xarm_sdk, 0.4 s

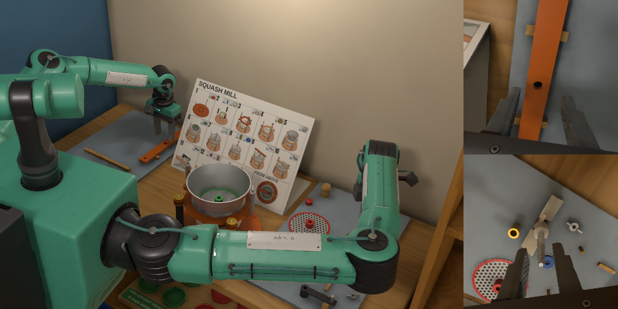R 565 -572 128, 0 0 -100, -85 -52 0, 27. L 756 149 66, 0 0 -100, 15 99 0, 46. Base. Camera -575 -683 1108, 74 33 -58, 42 -91 3
right.set_servo_cartesian([565.3, -572.3, 128.1, -179.8, 0.0, -58.6])
right.set_gripper_position(211)
left.set_servo_cartesian([755.6, 148.9, 65.8, 179.7, 0.2, 171.1])
left.set_gripper_position(359)
base.move(0.0, 0.0, 0.0)

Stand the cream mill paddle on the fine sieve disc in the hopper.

right.set_servo_cartesian([565.1, -572.7, 84.3, -179.8, 0.0, -58.6])
left.set_servo_cartesian([755.7, 148.9, 65.7, 179.8, 0.2, 171.1])
